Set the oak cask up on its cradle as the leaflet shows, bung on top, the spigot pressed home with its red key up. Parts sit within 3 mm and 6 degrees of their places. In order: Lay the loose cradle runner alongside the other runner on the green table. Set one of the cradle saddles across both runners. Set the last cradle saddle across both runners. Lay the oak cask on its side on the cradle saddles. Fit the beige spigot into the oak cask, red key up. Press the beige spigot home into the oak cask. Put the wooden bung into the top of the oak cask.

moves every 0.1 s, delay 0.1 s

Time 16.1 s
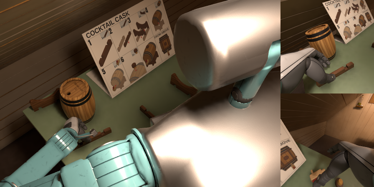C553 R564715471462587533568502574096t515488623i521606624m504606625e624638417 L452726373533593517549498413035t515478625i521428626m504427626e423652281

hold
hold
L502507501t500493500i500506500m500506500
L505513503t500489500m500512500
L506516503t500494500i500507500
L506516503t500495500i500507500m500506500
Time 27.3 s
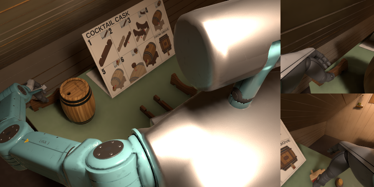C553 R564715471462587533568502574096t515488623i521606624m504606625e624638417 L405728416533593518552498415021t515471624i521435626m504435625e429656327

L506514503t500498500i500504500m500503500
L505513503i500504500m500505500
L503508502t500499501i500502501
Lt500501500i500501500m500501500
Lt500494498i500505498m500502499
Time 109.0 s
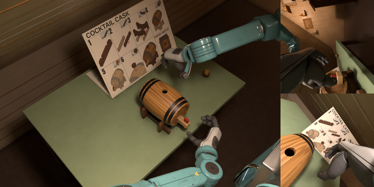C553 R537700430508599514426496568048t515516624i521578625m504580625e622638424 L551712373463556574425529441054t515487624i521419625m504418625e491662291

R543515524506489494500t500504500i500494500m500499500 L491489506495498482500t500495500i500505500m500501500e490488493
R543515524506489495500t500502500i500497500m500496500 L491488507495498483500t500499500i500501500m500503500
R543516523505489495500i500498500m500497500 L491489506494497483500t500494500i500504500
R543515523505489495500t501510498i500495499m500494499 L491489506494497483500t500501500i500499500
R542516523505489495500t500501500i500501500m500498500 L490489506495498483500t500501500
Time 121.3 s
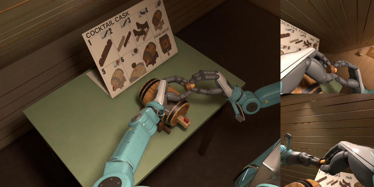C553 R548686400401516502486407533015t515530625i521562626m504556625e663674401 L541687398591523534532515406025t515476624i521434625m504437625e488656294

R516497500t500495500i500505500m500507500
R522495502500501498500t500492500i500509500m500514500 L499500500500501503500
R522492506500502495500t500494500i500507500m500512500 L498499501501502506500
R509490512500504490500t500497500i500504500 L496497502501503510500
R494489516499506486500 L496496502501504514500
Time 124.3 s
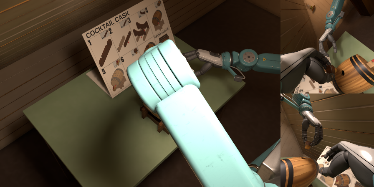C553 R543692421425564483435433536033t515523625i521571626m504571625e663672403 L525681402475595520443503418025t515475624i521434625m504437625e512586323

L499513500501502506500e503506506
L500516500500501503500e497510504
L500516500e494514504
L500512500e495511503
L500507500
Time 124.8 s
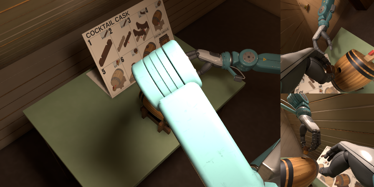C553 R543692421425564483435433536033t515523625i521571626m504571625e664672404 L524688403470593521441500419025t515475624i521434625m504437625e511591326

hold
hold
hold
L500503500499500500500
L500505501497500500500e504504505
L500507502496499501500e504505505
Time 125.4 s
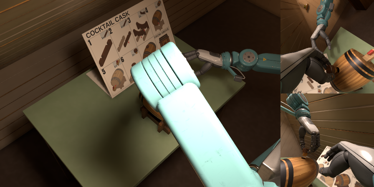C553 R543692421425564483435433536033t515523625i521571626m504571625e663672403 L524690403470594519441498419025t515475624i521434625m504437625e512592327

L501507502497499500500e502507505
L501508500498500500500e499507503
R500500500 L500507500e496507501
L500508500
L500508500
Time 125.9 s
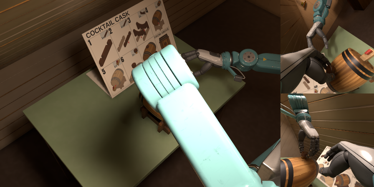C553 R543692421425564483435433536033t515523625i521571626m504571625e663672403 L524694403470594516442495419025t515475624i521434625m504437625e511595328

L500508500
L500506500
Le494506498
hold
Lt502485497i499510497
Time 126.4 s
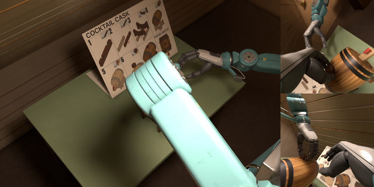C553 R543692421425564483435433536033t515523625i521571626m504571625e663672403 L524696403470594516442495419025t515476624i521434625m504437625e509599328

Lt502483496i499512496m501505498
Lt502486497i499509498m501504499
Lt501496499i500503499m500501499
Lt500501500i500499500m499499500
Lt500502500i500499500m499499500
Lt500502500i500498500m500498500
Lt500502500i500497500m500497500
Lt500505500i501493500m500493500
Lt500508500i501488500m500488500
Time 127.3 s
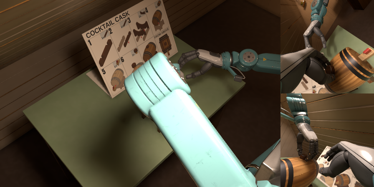C553 R543692421425564483435433536033t515523625i521571626m504571625e663672403 L525696403470594516442495419031t515478624i521431625m504433625e509599328

Lt500505500i500491500
Li500496500
hold
Li500501500
L500499500
L501494500
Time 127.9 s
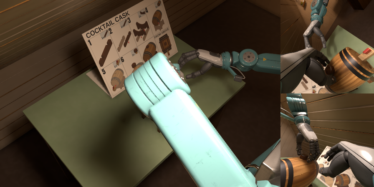C553 R543692421425564483435433536033t515523625i521571626m504571625e663672403 L524696403470594516442495419047t514484624i521422625m504422625e509599328

L503487499e502491498
L504483498e502486495
L504481497e503485495
L504478497e506480494
L504475497e508477493
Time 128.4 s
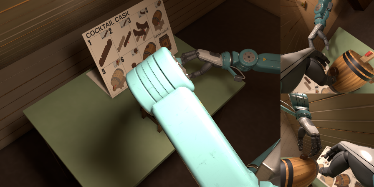C553 R543692421425564483435433536033t515523625i521571626m504571625e664672404 L526689402470594516442495419047t514484624i521423625m504422625e510591325

L505472498e505479491
L506472497e495486487
L505477497e489494487
L503484498e490498490
L502492499e492503495
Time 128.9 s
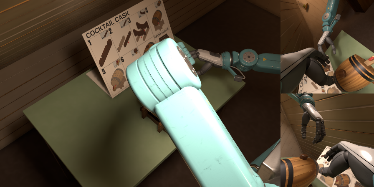C553 R543692421425564483435433536033t515523625i521571626m504571625e663672403 L529675401470594516442495419047t514484624i521423625m504422625e509585320

L501496500e493504497
Le494504498
hold
hold
hold
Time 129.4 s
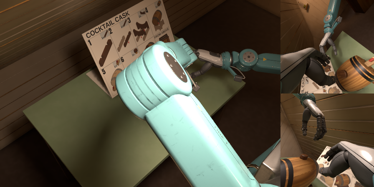C553 R543692421425564483435433536033t515523625i521571626m504571625e663672403 L529674400470594516442495419047t514484624i521423625m504422625e506586319

hold
hold
hold
hold
hold
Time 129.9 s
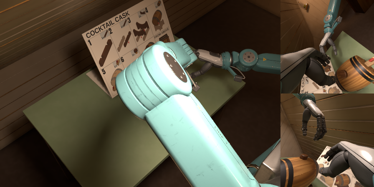C553 R543692421425564483435433536033t515523625i521571626m504571625e663672403 L529674400470594516442495419047t514484624i521423625m504422625e506586319

hold
hold
hold
hold
hold
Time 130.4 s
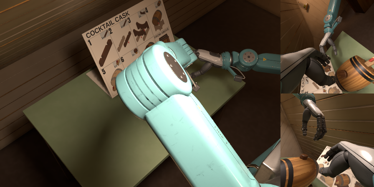C553 R543692421425564483435433536033t515523625i521571626m504571625e663672403 L529674401470594516442495419047t514484624i521423625m504422625e506586319

done
